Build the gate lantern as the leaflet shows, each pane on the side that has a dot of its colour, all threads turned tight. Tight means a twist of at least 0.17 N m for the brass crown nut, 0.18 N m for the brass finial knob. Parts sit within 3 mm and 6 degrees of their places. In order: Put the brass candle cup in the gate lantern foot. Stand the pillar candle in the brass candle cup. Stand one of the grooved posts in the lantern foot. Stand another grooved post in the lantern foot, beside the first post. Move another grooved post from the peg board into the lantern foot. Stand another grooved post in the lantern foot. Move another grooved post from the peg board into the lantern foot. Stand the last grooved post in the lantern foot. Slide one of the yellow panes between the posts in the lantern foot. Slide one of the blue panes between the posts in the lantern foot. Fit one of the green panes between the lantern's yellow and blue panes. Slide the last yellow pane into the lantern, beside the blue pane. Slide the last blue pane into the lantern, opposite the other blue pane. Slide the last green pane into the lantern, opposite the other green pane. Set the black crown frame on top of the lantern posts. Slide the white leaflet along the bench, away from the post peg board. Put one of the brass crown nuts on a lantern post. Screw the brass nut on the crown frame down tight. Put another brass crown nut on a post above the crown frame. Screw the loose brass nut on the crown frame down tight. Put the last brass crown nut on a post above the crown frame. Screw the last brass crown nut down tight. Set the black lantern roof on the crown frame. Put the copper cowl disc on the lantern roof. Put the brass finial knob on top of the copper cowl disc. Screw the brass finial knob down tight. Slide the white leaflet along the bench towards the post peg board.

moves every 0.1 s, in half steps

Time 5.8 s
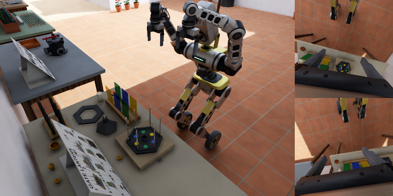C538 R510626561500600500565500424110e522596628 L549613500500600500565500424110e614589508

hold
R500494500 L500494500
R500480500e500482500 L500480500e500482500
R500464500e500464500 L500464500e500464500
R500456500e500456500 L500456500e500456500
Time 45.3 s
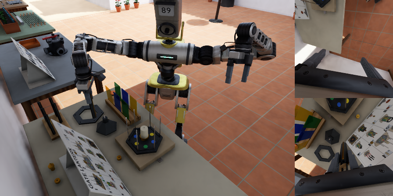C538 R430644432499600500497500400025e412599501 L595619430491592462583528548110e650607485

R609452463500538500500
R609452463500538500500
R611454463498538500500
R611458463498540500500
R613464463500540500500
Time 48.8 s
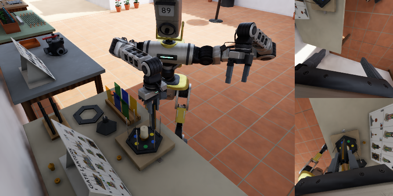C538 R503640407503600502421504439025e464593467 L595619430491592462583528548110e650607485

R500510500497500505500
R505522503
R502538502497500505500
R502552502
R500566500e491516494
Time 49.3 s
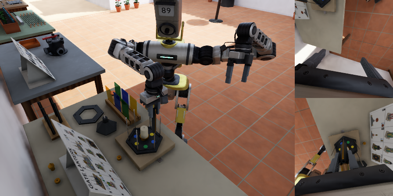C538 R504647408500600501421501439025e462595467 L595619430491592462583528548110e650607485

R500578500
R500584500498500502500
R500586500
R500580500
R500572500
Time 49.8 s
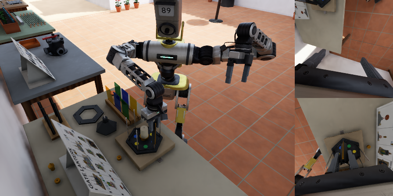C538 R504669408499600500421500439025e460602464 L595619430491592462583528548110e650607485

R500556500
R500540500
R500520500
hold
R500502500
hold
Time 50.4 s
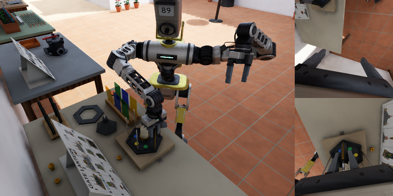C538 R504678408499600500421500439025e460607463 L595619430491592462583528548110e650607485

R500502500500500500517
hold
hold
hold
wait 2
R500476500500500500504
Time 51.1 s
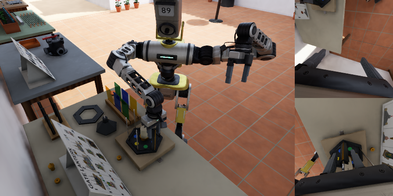C538 R504678408499600500421500439042e460607463 L595619430491592462583528548110e650607485

R500450500
R500426500
R493420503500498500500
R457438518500486500500
R417468534500474500500e421468535
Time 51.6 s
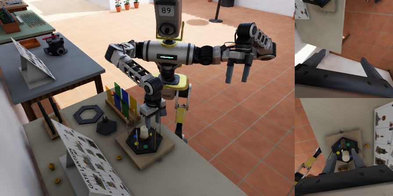C538 R500662409499600500424499435046e456599466 L595619430491592462583528548110e650607485

R392492542500466500500
R384504546502464500500
R381510549502462500500
R381510549500462500500
R381508549500462500500e415508569
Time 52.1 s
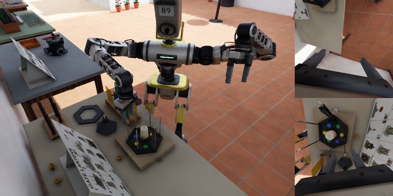C538 R469662422500600499449499414046e429598481 L595619430491592462583528548110e650608485

R381508549502462502500
R381508549502462502500
R381510549502462500500
R381508549500462500500
R381508549500462502500e455524574
